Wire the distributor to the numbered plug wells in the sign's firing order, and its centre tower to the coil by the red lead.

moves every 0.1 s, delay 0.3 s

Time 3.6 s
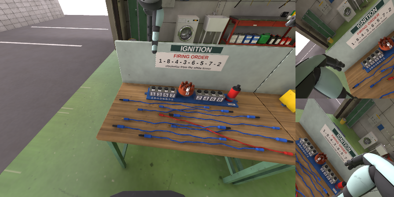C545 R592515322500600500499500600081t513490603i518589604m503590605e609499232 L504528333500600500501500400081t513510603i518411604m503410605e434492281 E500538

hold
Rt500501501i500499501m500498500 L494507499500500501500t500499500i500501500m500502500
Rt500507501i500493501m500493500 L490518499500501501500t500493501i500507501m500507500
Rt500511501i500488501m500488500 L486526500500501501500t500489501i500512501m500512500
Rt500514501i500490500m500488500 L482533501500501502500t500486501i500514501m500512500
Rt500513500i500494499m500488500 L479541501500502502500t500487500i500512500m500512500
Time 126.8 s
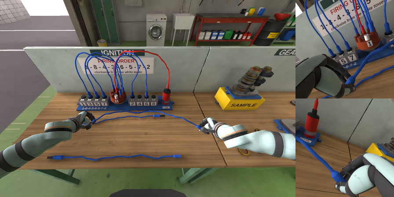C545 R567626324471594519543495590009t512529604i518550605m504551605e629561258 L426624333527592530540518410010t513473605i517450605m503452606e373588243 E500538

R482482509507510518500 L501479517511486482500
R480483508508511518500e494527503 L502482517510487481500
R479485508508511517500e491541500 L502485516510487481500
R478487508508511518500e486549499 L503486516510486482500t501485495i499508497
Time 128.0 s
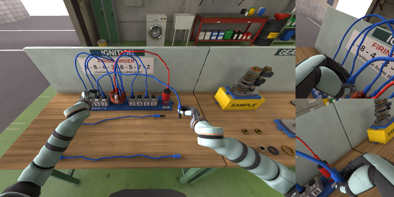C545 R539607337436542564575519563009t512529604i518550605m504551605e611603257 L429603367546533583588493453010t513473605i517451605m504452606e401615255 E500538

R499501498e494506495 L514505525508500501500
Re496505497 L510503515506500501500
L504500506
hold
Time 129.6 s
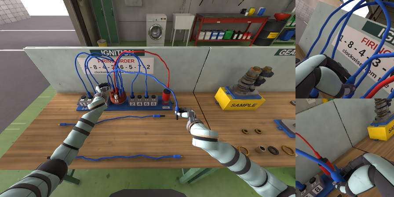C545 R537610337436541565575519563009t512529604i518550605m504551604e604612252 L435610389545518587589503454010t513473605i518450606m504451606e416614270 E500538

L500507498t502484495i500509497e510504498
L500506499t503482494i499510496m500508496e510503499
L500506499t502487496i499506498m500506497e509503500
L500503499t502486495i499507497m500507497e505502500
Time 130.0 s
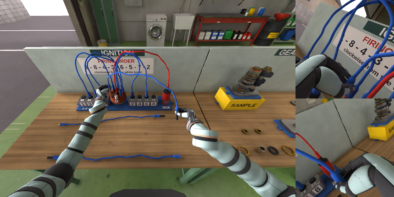C545 R537611337436541565575519563009t512529604i518550605m504551605e604612252 L435614388545515588588506454010t513473605i518451605m503451606e421617268 E500538

Lt502484495i500508497e503501501
Lt502482494i500510497m501508497
Lt502483494
Li499510496m501508496
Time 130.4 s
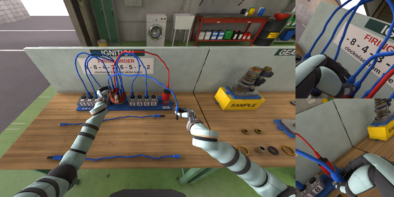C545 R537610337436541565575519563009t512529604i518550605m504551604e604612253 L435616388545515588588506454010t513473605i518450605m503451606e424618267 E500538

Lm500509496
L500500499t502478492i498513495m500510495
L500503499t505465481i498522489m501515492
L501507498499500500500t507457470i497529483m502519489
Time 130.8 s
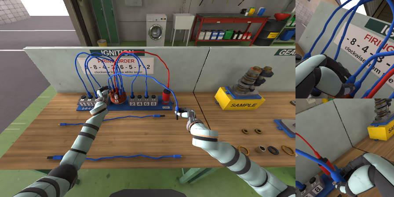C545 R537610337436541565575519563009t512529604i518550605m504551605e604612253 L435616388545515588588506454009t514473605i519450606m503451606e424618267 E500538

L501509498t507457470i498529482
L501509499499500499500i498530482m501520488
hold
Lt505458470m502520489
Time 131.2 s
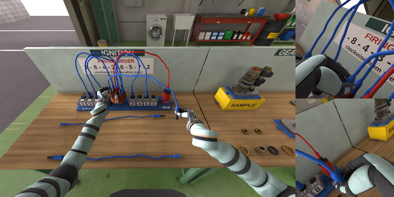C545 R537610337436541565575519563009t512529604i518550605m504551604e604612253 L435618388545515588588506454008t514471604i518450605m503451606e425619267 E500538

hold
hold
hold
hold
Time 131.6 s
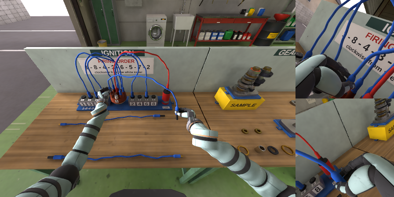C545 R537610338436541565575519563009t512529604i518550605m504551604e604612253 L435618389545514588588506454007t515470604i518450606m503450606e426619268 E500538

hold
hold
Ri499489496m500497499 L502506499
L502508500498500500500
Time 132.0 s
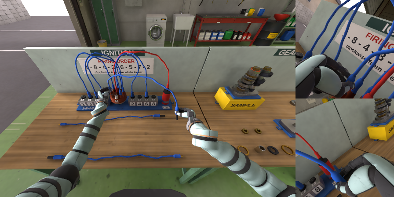C545 R537610338436541565575519563009t512529604i518550605m504551604e604612253 L435618389545514588589506454007t515470604i518450606m502450606e426619268 E500538

L503511500497500501500
L503512499
L503511499498500500500
L503509499
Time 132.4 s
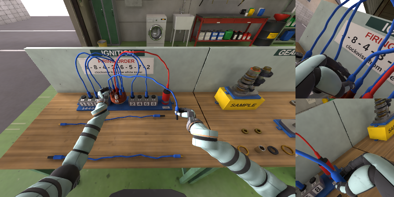C545 R537610338436541565575519563009t512529604i517550605m503551605e604612254 L435619389545515588588507454007t515470604i518450606m502450606e426619268 E500538

L504510499
L503510499
hold
L502505500
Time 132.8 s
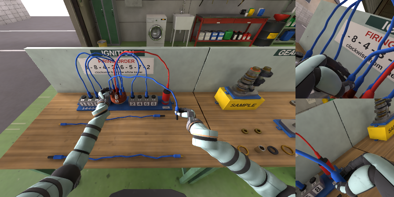C545 R537610338436541565575519563009t512529604i517550605m503551605e604612254 L436620389544516588589507454007t516469603i519449606m502449607e427619268 E500538

L501500500
L501498500
L500496499
L500496499
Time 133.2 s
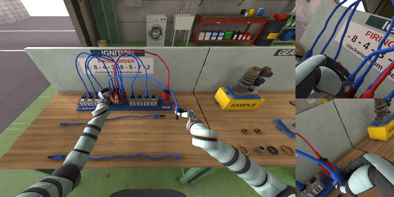C545 R537610338436541565575519563009t512529604i517550605m503551605e604612254 L436619389544516588589507454007t515469603i519449606m502449607e427619268 E500538

hold
L501497499
hold
Lt505466480i498525487m502516492
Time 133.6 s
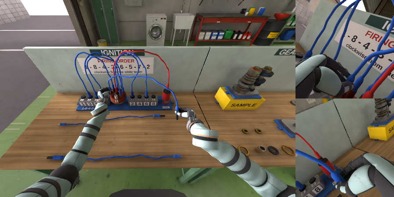C545 R537610337436541565575519563009t512529604i517550605m503551605e604612253 L435619388544517588589506454008t514469603i518449606m502450607e426619267 E500538

L501498499t502487496i499509497m501506498
L500499499t500501500i500499500m501500500
Lt501501500m501499500
L499499497t501501499i500498500m500498500
L495496490t500501499i500498499m500498499
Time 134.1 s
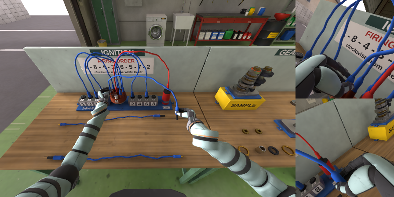C545 R537610337436541565575519563009t512529604i517550605m503551605e604612252 L436619388545517588589506454009t513471604i518449606m501449607e426619267 E500538

L490493481t500505500i500495500m501494499e483503485
L486491471500500501500t500510501i500490500m501490499e476504477
L484490464499501502500t500511501i500490500m501490499
L485490457497503504500i500494499m501494499
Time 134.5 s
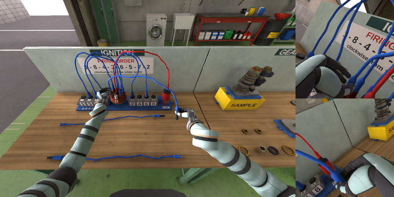C545 R537610337436541565575519563009t512529604i517550605m503551605e604612252 L434618385545517588589506454014t513473603i518446605m501447607e424619265 E500538

L488491450496505507500t499505500e461498460
L490492445494506509500e458492456
L490492443494506510500e458485455
L490492444494506511500e461480456
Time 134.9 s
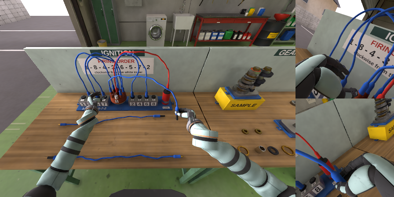C545 R537611337436541565575519563009t512529604i517550605m503551605e604612253 L428614368546523586587509451034t513483604i518436605m503437605e412621252 E500538

L491493447494506510500e465477458
L493494457495505508500e473477466
L496496469496504506500e481481476
L498497484498502503500e490489487
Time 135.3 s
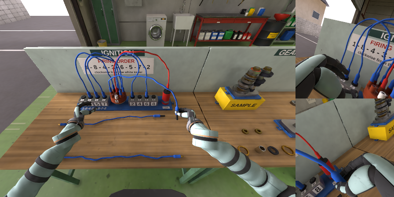C545 R537610337436541565575519563009t512529604i517550605m503551605e604612253 L424612344548538579580516443036t513485604i518436605m503437605e394615232 E500538

hold
hold
hold
hold
